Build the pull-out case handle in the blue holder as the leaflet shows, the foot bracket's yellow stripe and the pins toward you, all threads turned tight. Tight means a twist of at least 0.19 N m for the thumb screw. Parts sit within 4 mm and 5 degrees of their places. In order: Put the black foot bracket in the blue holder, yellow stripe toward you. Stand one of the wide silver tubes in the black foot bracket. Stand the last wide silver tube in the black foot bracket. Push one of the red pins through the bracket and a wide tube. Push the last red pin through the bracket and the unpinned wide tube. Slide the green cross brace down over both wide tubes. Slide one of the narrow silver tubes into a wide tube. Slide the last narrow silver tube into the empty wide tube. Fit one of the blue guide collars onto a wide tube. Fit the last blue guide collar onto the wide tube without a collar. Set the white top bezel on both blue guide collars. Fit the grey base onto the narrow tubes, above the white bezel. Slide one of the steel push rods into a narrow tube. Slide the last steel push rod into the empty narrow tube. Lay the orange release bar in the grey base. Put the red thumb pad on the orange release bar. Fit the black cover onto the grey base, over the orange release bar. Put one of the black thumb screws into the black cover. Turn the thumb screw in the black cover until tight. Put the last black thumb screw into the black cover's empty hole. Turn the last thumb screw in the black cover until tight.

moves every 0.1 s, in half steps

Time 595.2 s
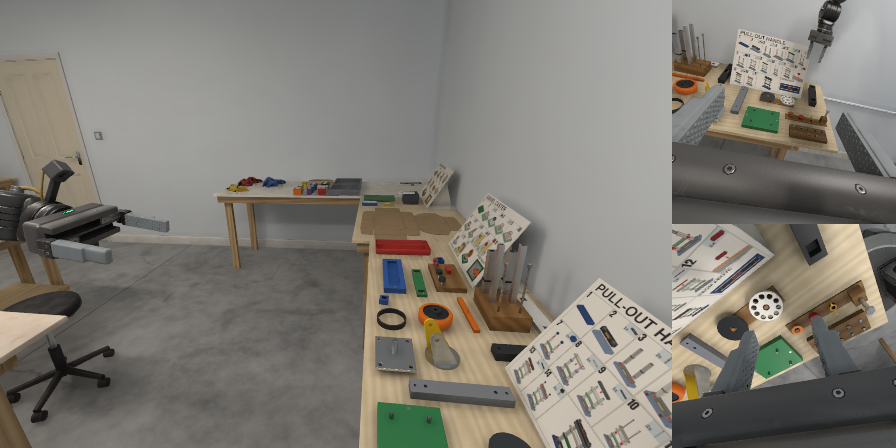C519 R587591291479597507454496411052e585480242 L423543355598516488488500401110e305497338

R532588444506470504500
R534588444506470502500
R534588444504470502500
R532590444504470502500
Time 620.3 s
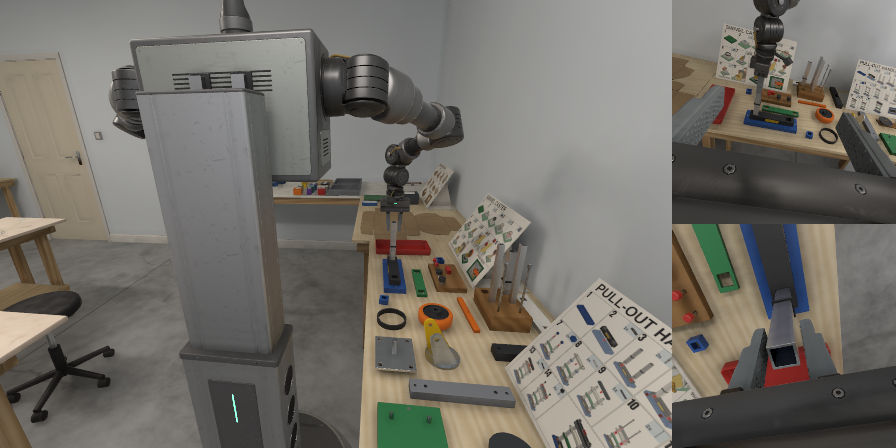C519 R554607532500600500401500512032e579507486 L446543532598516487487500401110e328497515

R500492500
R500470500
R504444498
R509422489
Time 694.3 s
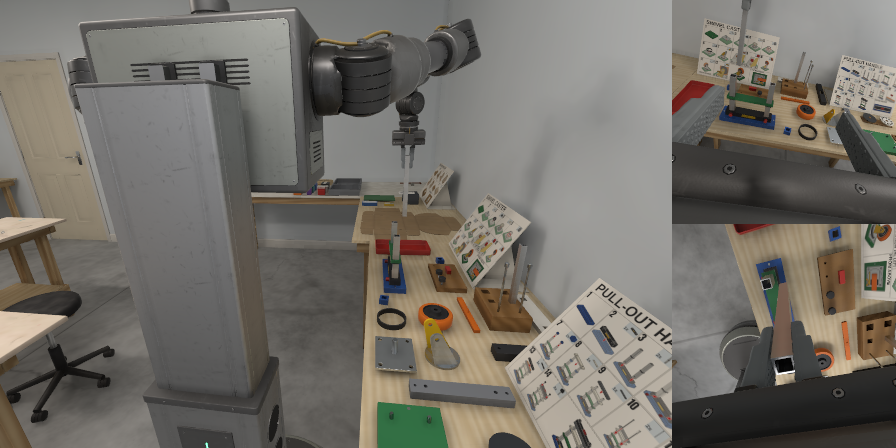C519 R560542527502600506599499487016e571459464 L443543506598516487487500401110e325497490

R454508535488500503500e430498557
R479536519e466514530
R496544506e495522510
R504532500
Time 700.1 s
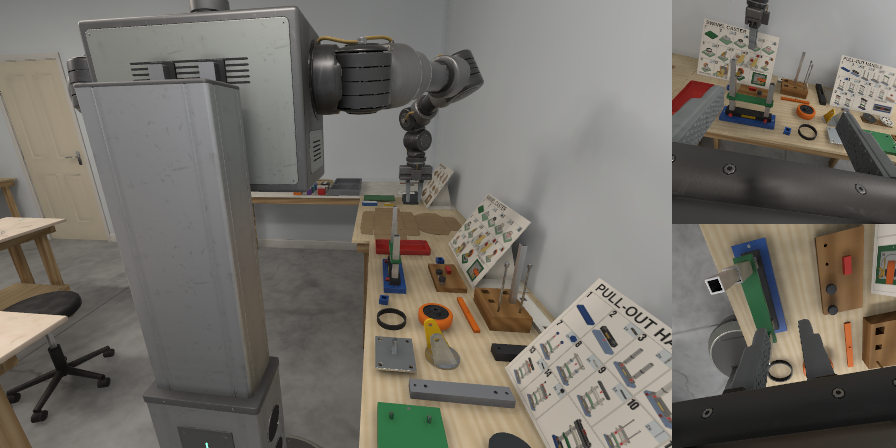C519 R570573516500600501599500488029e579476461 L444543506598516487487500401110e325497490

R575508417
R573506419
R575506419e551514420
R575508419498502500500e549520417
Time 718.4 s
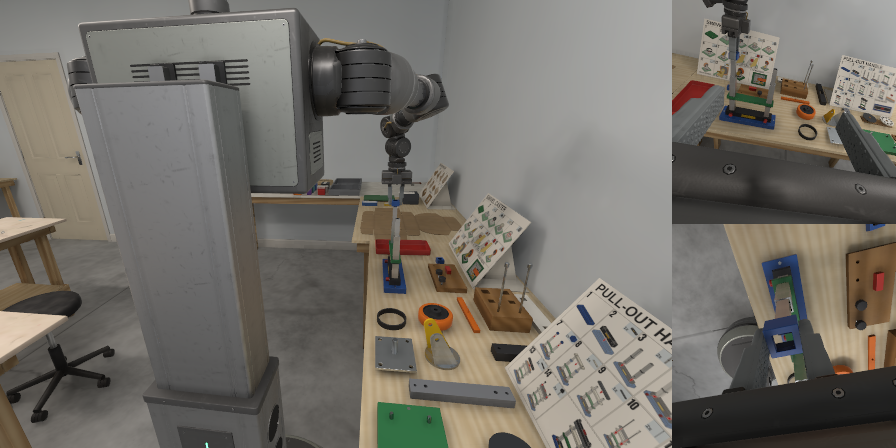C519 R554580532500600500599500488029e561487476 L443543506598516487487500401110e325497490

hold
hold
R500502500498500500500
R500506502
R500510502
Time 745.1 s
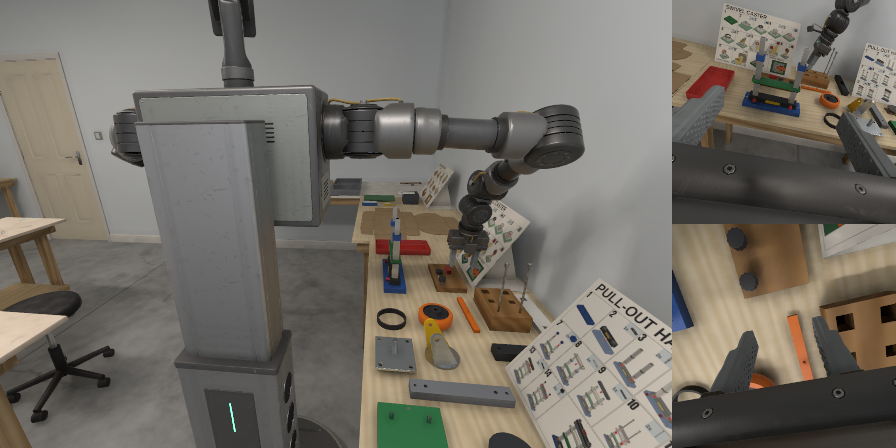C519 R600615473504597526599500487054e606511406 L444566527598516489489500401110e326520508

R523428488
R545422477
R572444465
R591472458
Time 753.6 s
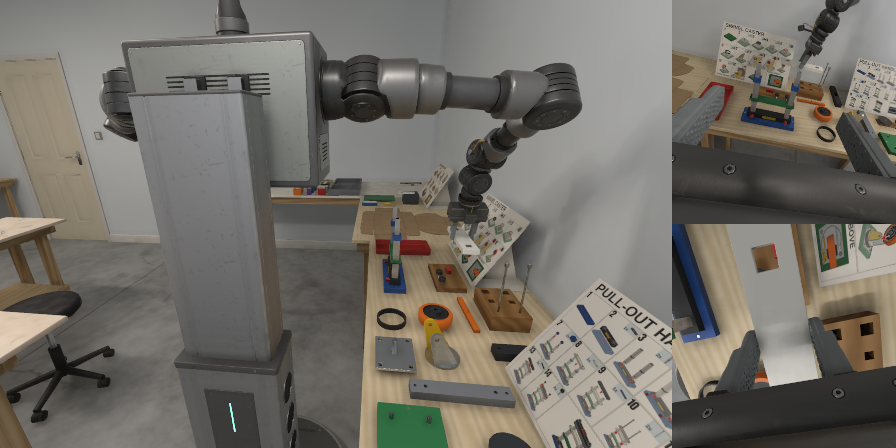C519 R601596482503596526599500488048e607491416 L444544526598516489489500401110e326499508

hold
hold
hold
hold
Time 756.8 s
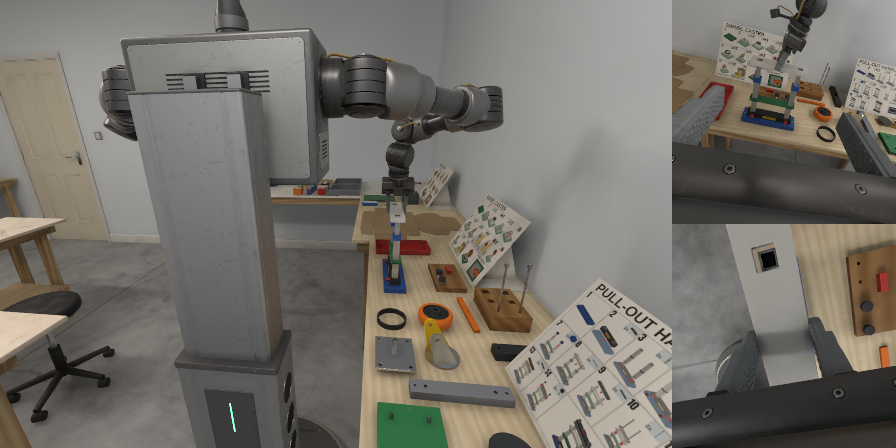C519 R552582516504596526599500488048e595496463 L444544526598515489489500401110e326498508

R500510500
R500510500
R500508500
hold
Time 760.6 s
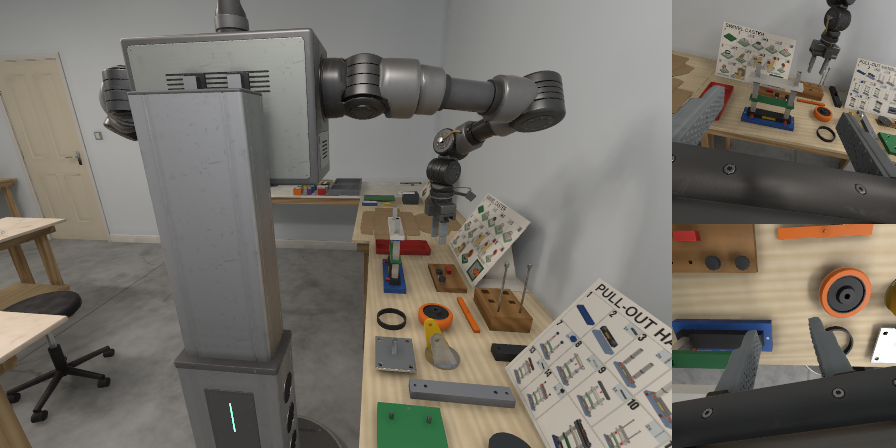C519 R577592468503600502504502400048e607494425 L444544526598515489489500401110e326498508

R488506415495546508500
R488514409496522504500
R488536413
R491564432500502500500
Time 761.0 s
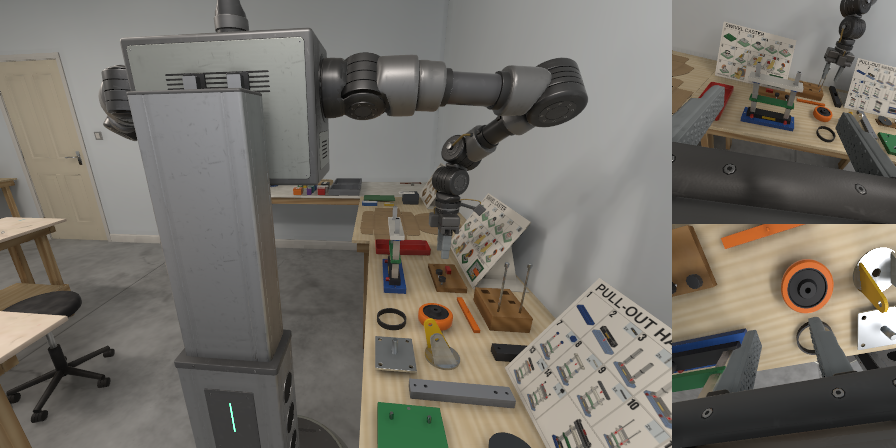C519 R575598450500600500489500401048e607490413 L444544526598515489489500401110e326498508

R495580458
R499576482
R500558496
R500540500
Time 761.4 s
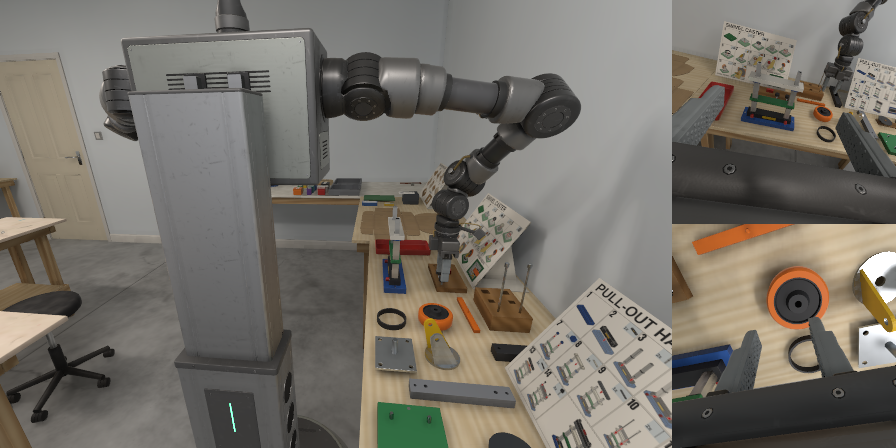C519 R574612446500600500488500401048e607496417 L444544527598516489489500401110e326498508

R500524500
hold
hold
hold
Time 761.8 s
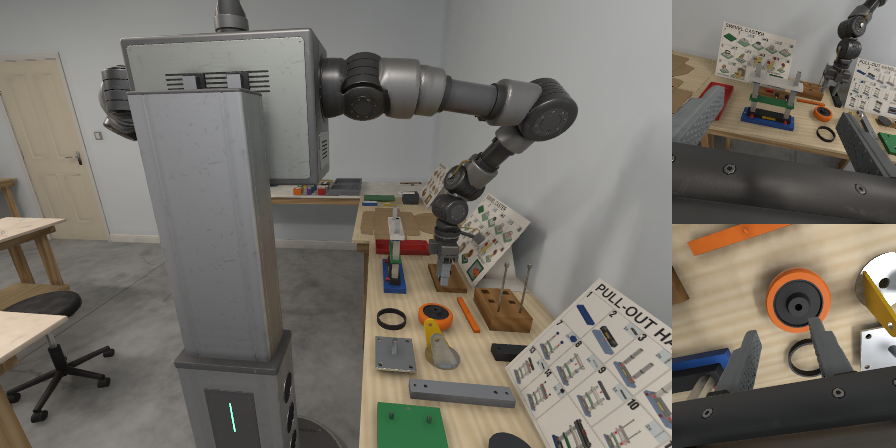C519 R574614446500600500488500401048e606498418 L444544526598516489489500401110e326498508

hold
hold
B499500500
B493500500
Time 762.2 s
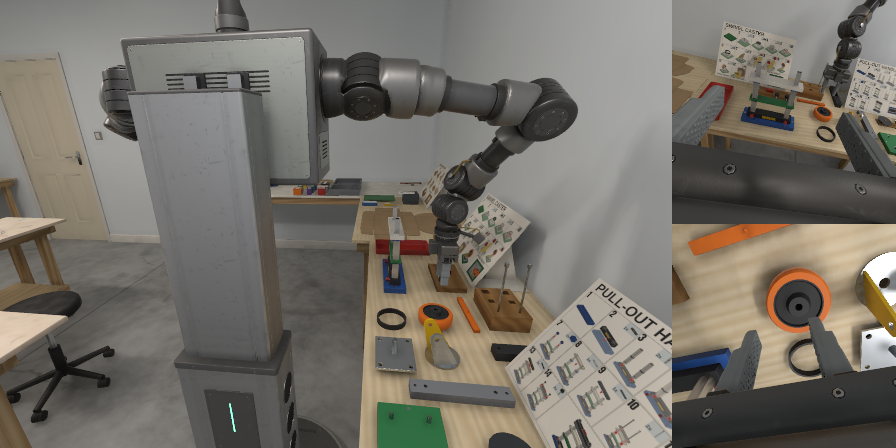C519 R574614446500600500488500401048e606497418 L444544526598516489489500401110e326498508

B483500499
B471500499
B459500498
B450500498
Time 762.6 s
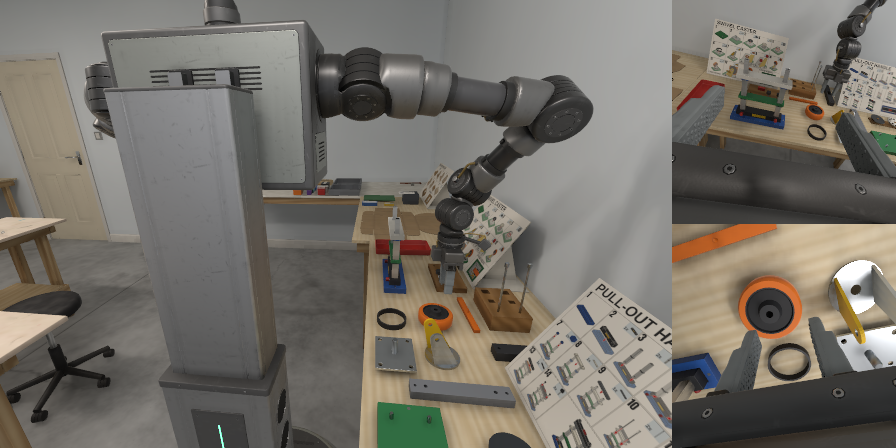C519 R573614432500600500488500401048e605498406 L443544513598515489489500401110e325498497

B442500498
B438500498
B434500497
B436500497
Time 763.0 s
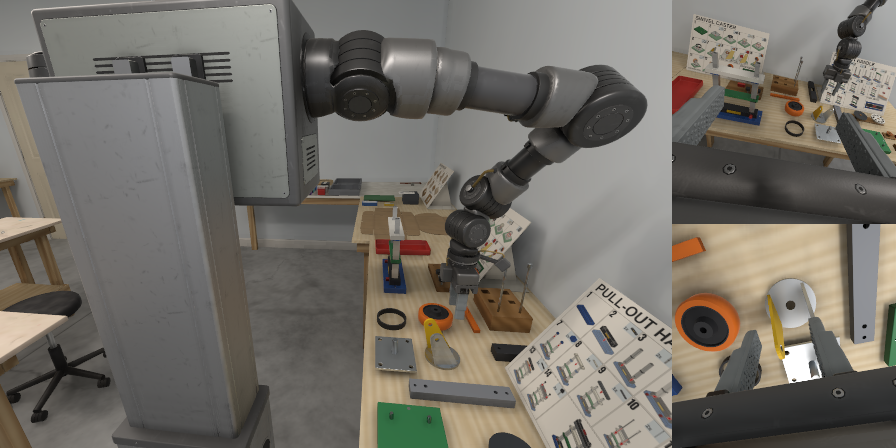C519 R570614404500600500487500401048e602497379 L440544485598515488488500401110e323498471

B439500497
B444500497
B451500497
B461500498
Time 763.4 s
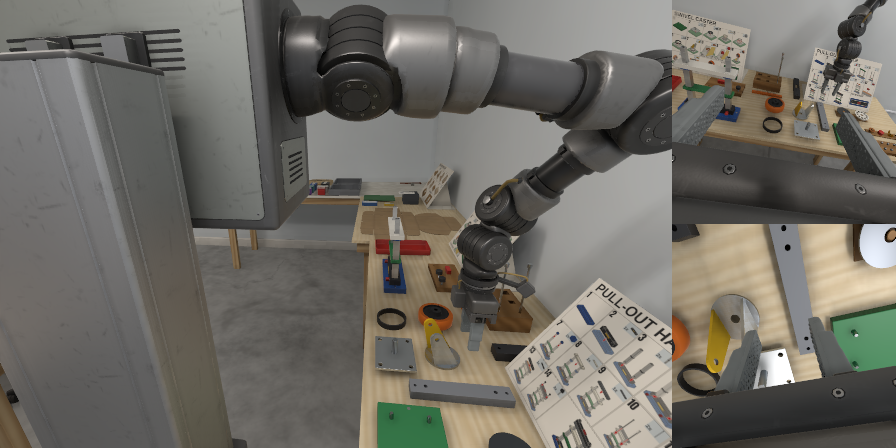C519 R567614379500600501486501401048e599497354 L438544462598516488487501401110e320498448

B473500499
B485500500
hold
hold
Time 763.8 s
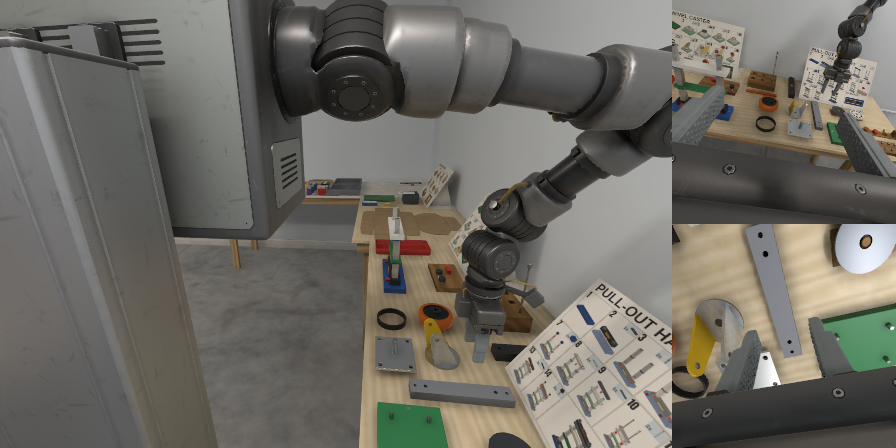C519 R567614374500600501486501401048e598497345 L438544457598516487487500401110e320498441

hold
hold
hold
hold
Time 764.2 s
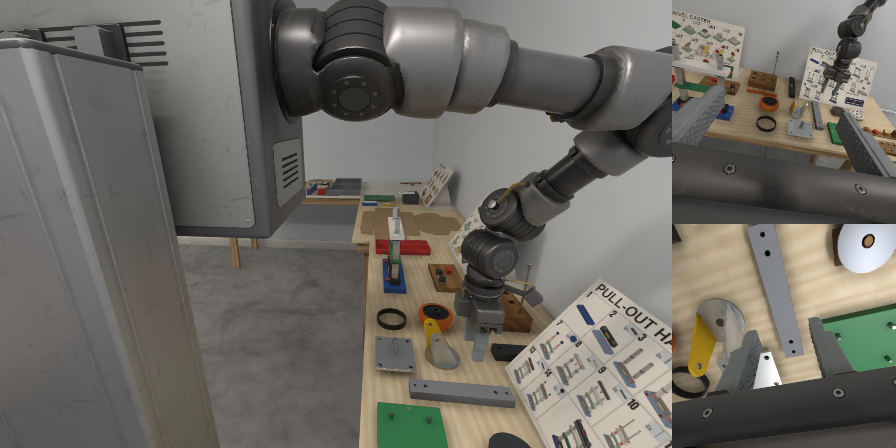C519 R567614374500600500486500401048e598497346 L437544457598515487487500401110e320498441

hold
hold
R498520504
R498544504500498500500
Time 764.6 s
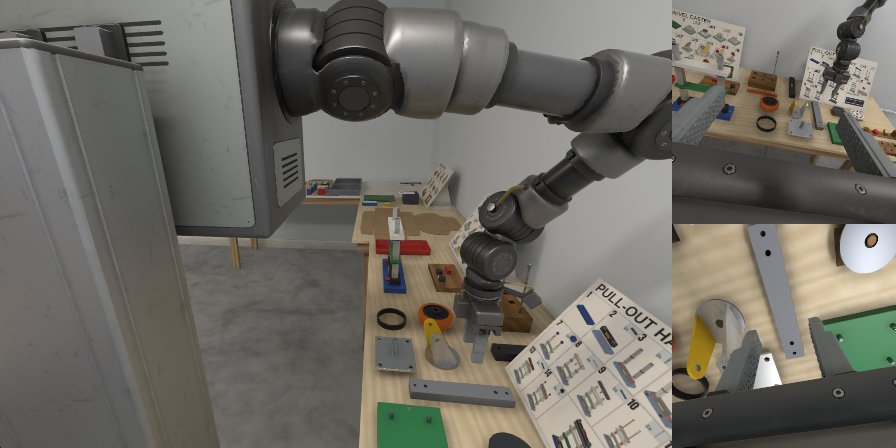C519 R566617375500600500486500401048e598498347 L437544457598515487487500401110e320498441

R496570506
R497582510500498500500
R497580510500498500500
R496564506500498500500
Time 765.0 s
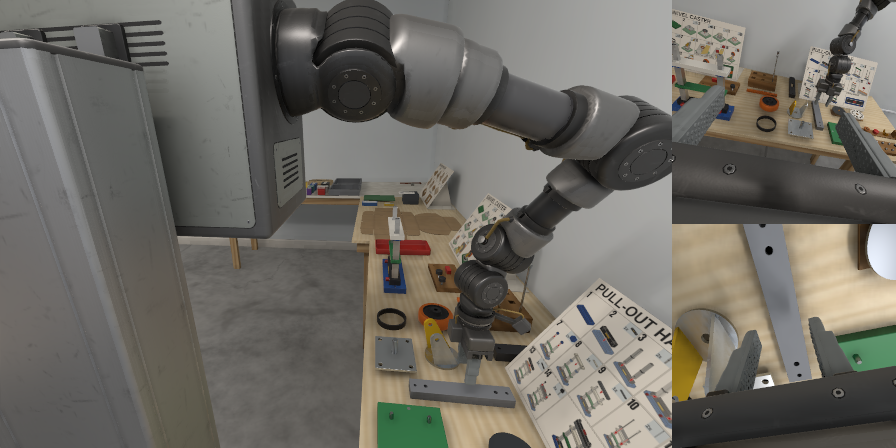C519 R566633377500600500488500401048e595510355 L438544457598516487487500401110e320498441

R498546502
R500530500
R500514498
hold
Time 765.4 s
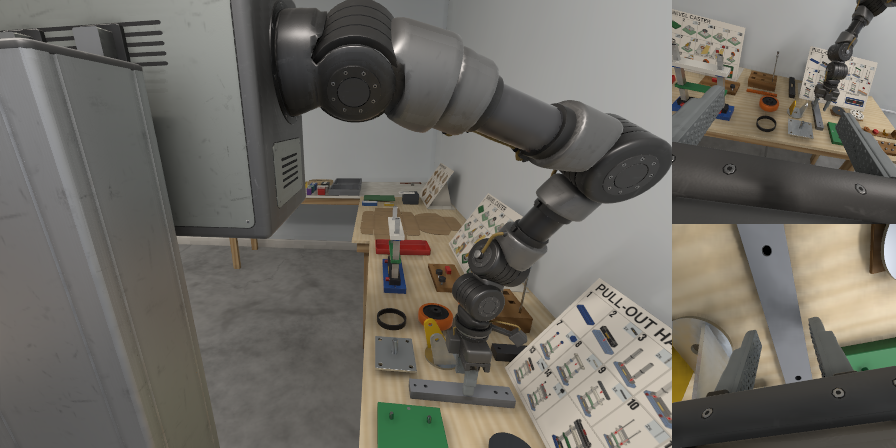C519 R566639377500600500488500401048e594515357 L437544457598516487487500401110e320498441

hold
R502518500
R504534500
R502538500
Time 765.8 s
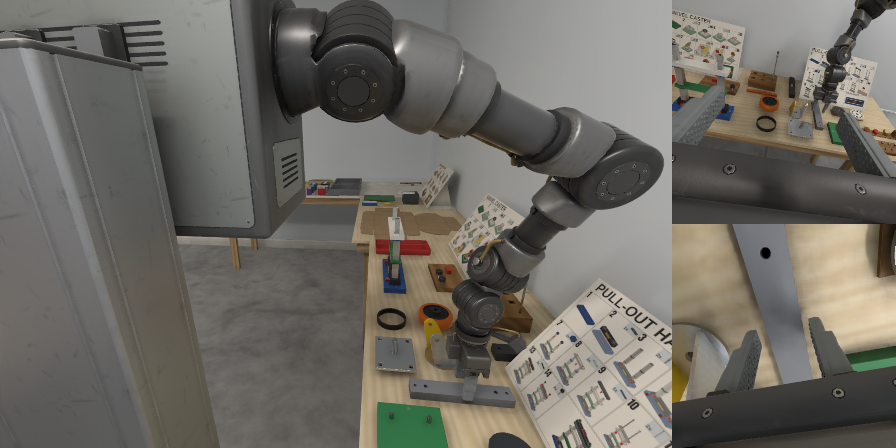C519 R566644377500600500488500401048e592518358 L437544457598516487487500401110e320498441

R502530500
R500524500
R500518498
hold
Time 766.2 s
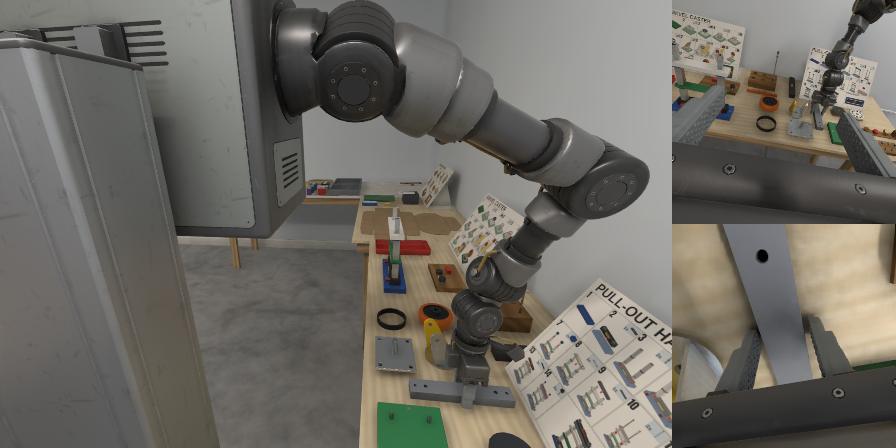C519 R566648377500600500488500401048e591522360 L437544457598516487487500401110e320498441

R500502500
hold
R500500500500502500460
R500500500500502500460
R500500500500500500460
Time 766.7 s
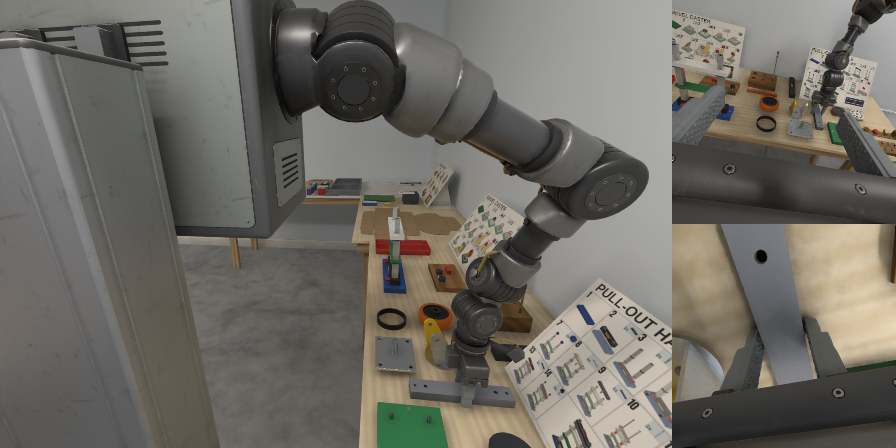C519 R566648377500600500487500401036e591522360 L437544457598516487487500401110e320498441

R500500500500500500464
hold
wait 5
R500476500e508480501
R500450500500498500500
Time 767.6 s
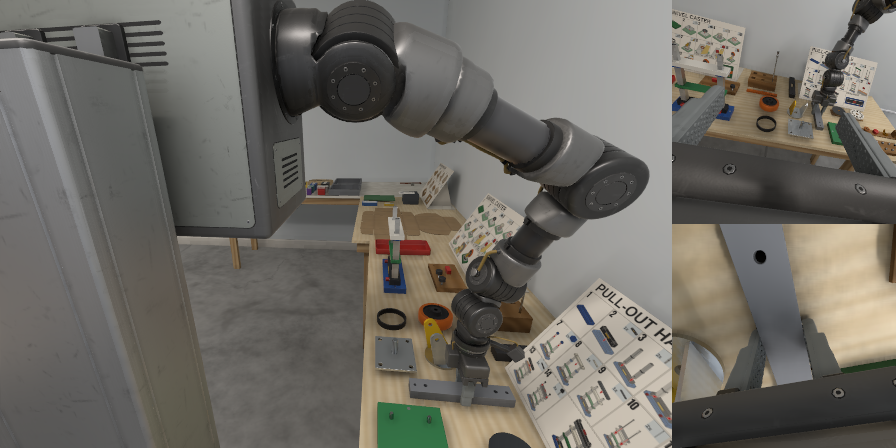C519 R566647377500600500488500401036e591521360 L438544457598516487487500401110e320499441

R500422502500494500500
R498404502500488500500
R493400518500476500500
R490404537500464500500
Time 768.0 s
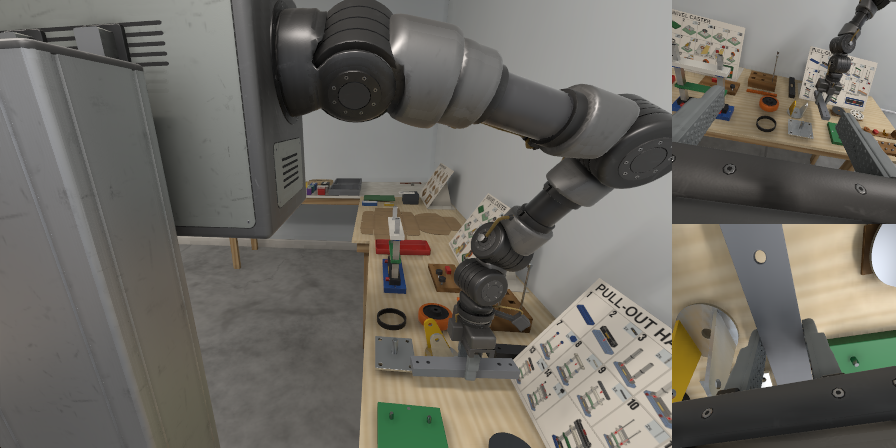C519 R566628378500600500497500400036e596508354 L438544457598515487487500401110e320499441

R486418559498458500500
R483432577498458500500
R480442590500458500500
R478446594500458500500
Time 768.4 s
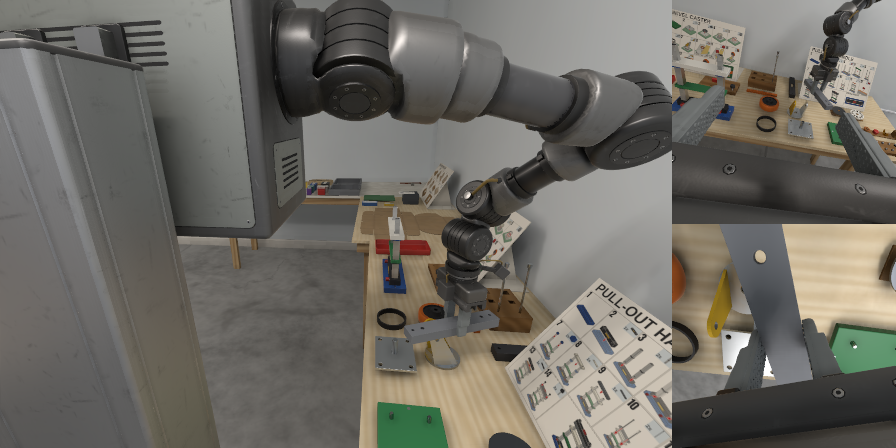C519 R562613393500600500528500404036e596503359 L438544457598516487487500401110e320499441

R478450592500460500500e489498569
R478450592500460500500e487494571
R478448592500458500500e483492573
R478448592498458500500
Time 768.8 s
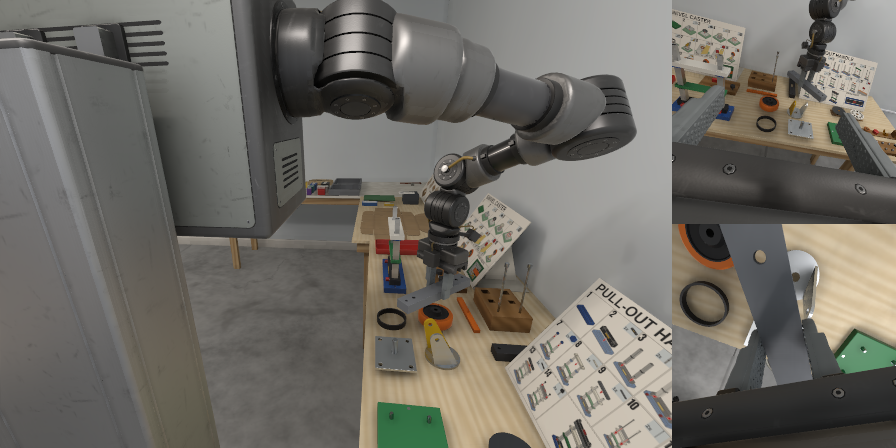C519 R558602412500600500556500417036e594502373 L438544457598516487487500401110e320498441

R478448594500458500500
R478448592500458500500
R478448592500458500500e471472576
R480448590500460500500e467458578
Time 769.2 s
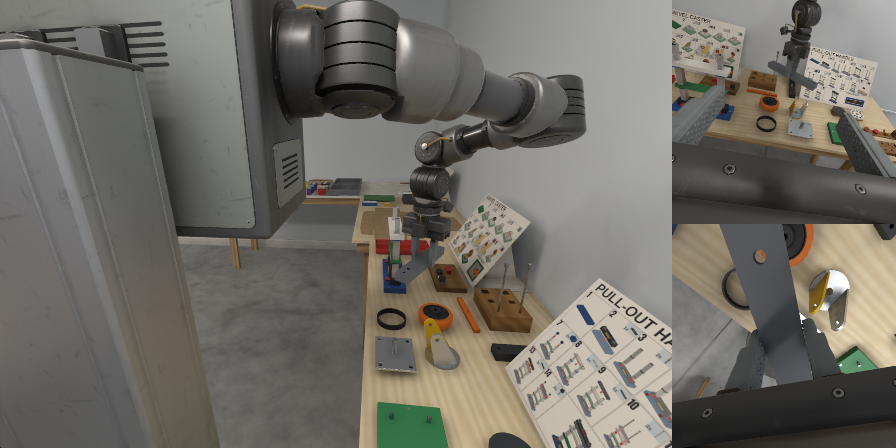C519 R553591432500600500578500438036e588499389 L438544457598516487487500401110e320498441

R478446592500458500500e463446579
R478448590500460500500e459450575
R480446592502460498500e455448573
R480448590502460498500e451440569
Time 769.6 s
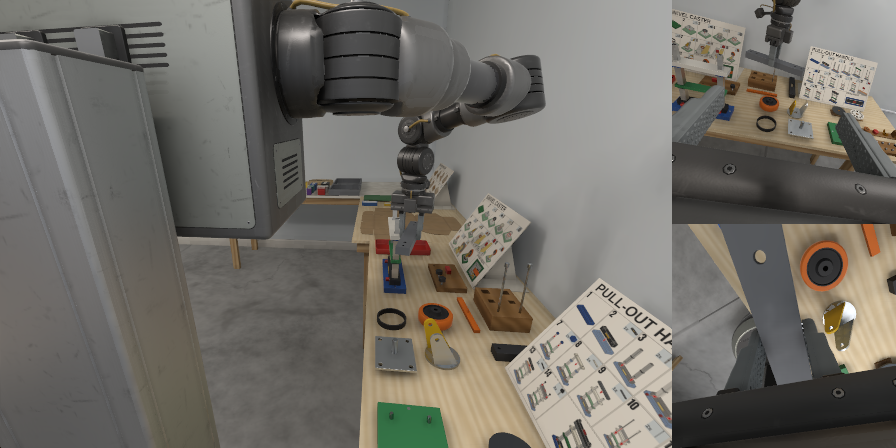C519 R549580451500600500594500465036e580488405 L438544457598516487487500401110e320498441

R483456573500466500500e452446557
R486464559500472500500e461464543
R491476541502480500500e474482526
R494482528502488500500
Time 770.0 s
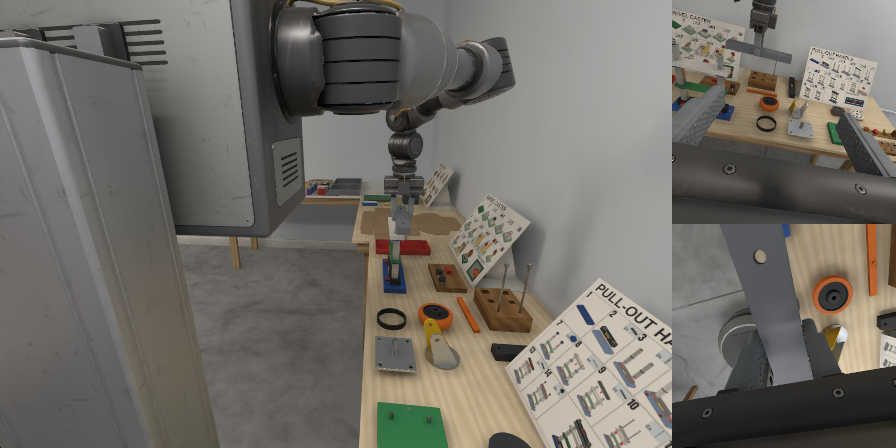C519 R546573465500600500599500485036e571480415 L437544457598515487487500401110e320498441

R499490512500494500500
hold
hold
hold
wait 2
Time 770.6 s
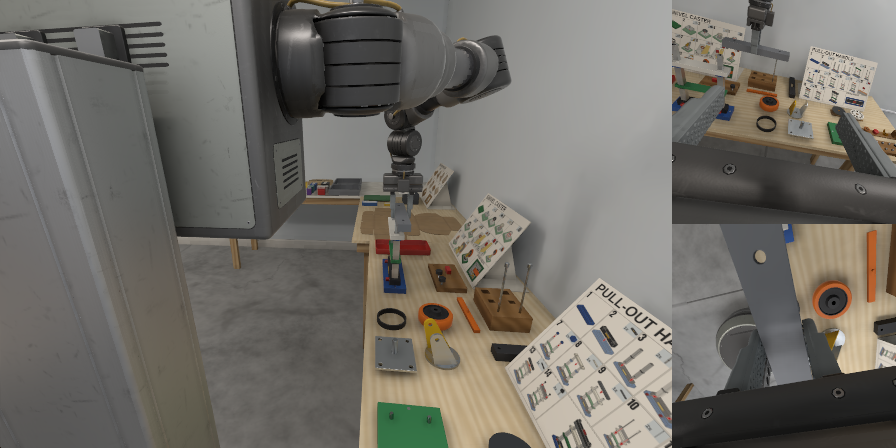C519 R546572466500600500599500488036e570479416 L437544457598516487487500401110e320499441

B507500500
B520500501
B533500502
B544500503
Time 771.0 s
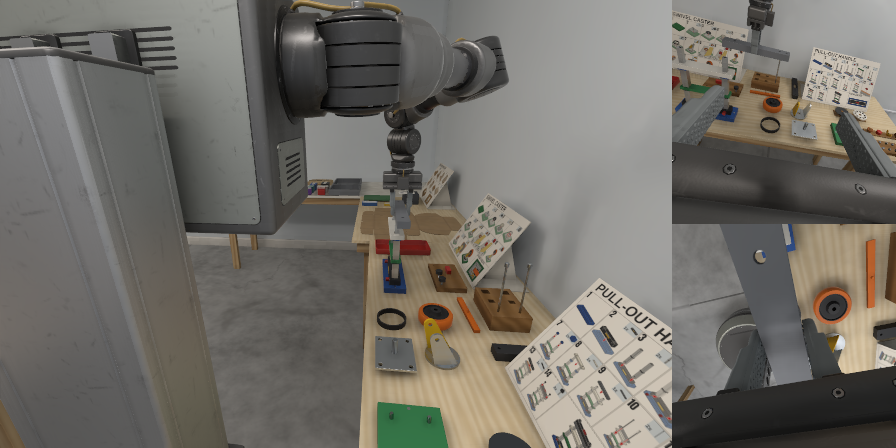C519 R546571472500600501599500488036e571479424 L438543463598516488488501401110e320499448

B553500503
B558500503
B559500504
B556500504
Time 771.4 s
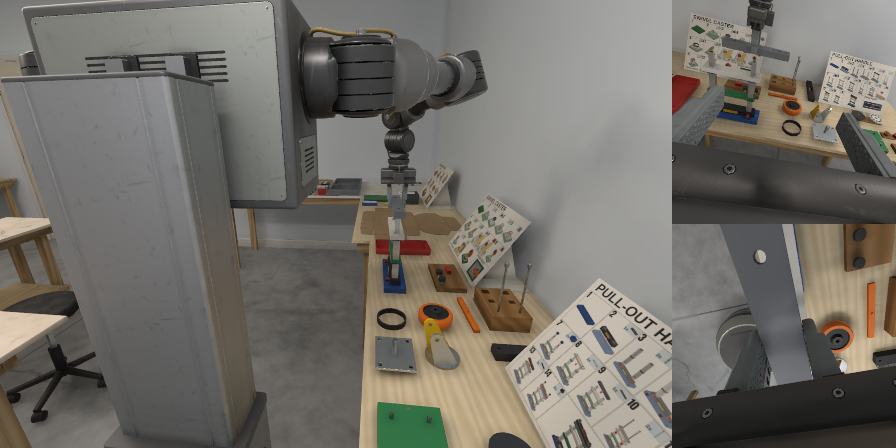C519 R548572499500600500599500489036e573479448 L440544489598516488488500401110e323499471

R498496496 B550500503
B540500502
B528500502
B514500501
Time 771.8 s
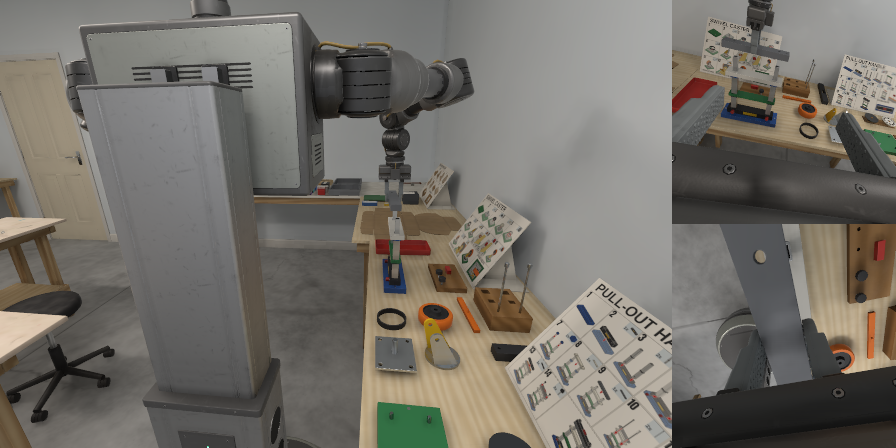C519 R549572518500600499599500490036e574479467 L441545507598516489489500401110e324499487

hold
hold
hold
hold
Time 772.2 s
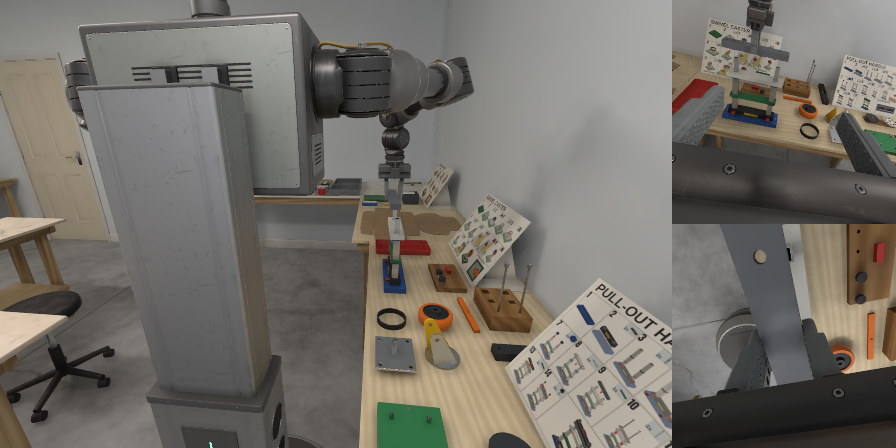C519 R549571517500600500599500490036e574479468 L441544506598516489489501401110e324499488

hold
hold
hold
hold
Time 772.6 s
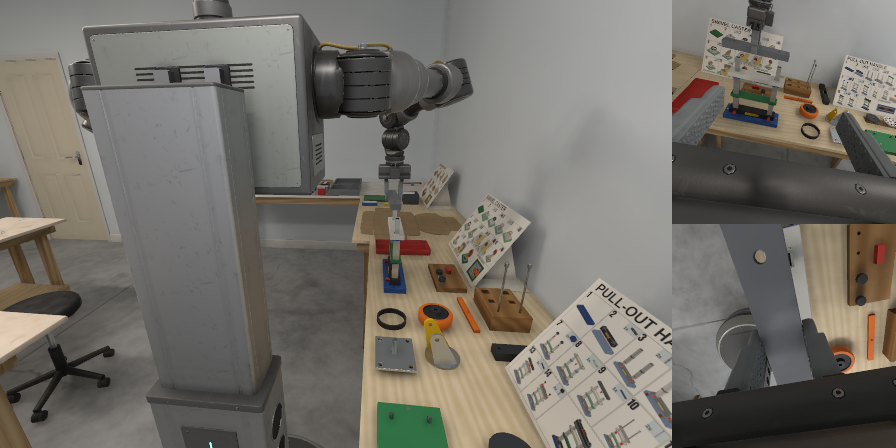C519 R549572518500600500599500490036e574479468 L442544507598516489489500401110e324499488

hold
hold
R506512498500502500500
R513522491
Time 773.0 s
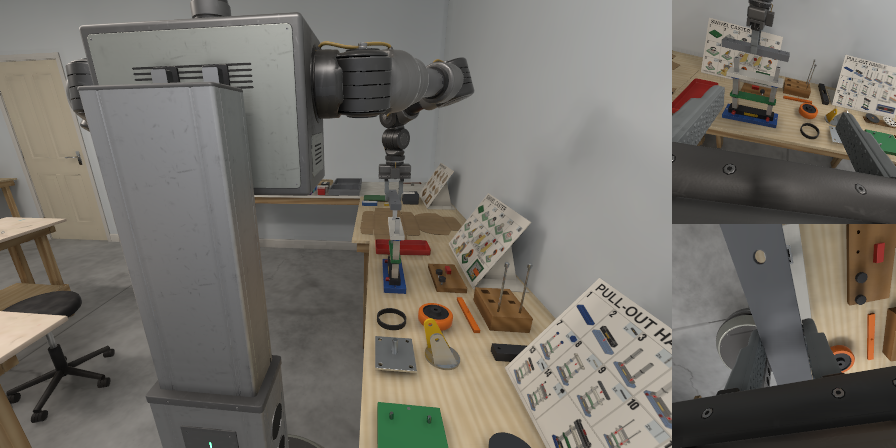C519 R549572517500600500599500489036e575479468 L441544507598515489489500401110e324499488

R515528487500502500500
R511524489500502500500
R507522491500502500500
R502518498
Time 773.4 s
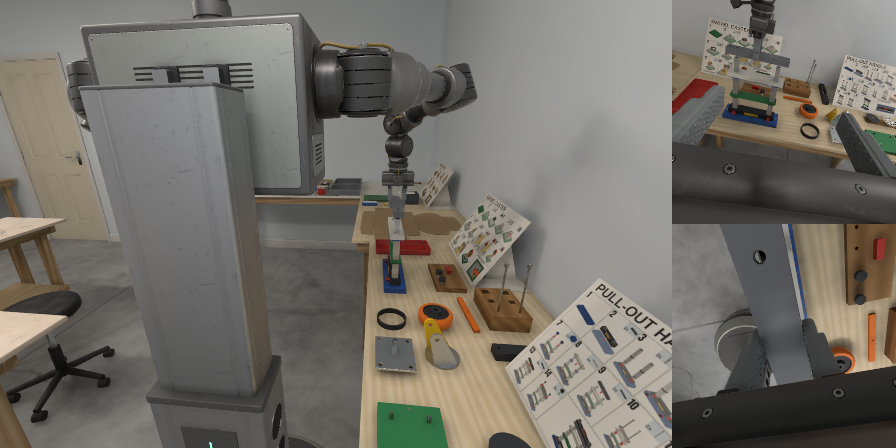C519 R552578515500600500599500488036e576483466 L442544506598516489489500401110e324499488

hold
R498502500
hold
hold
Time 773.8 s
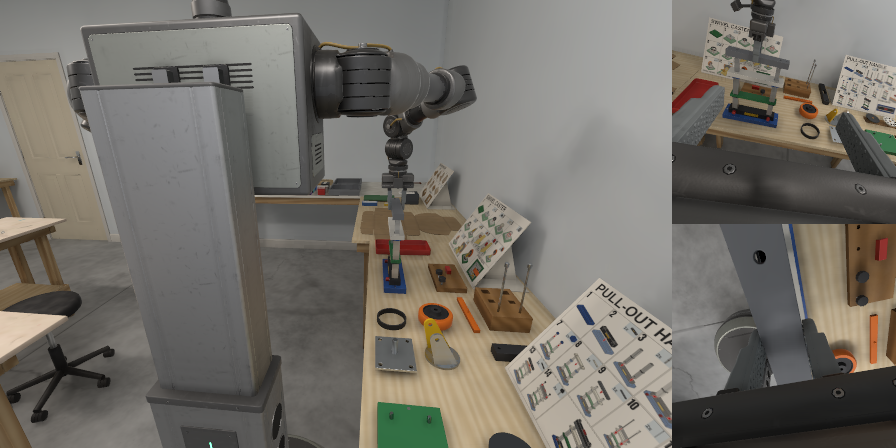C519 R552580516500600500599500488036e576484466 L441544507598515489489500401110e324499488

hold
hold
R500500500
R502504500
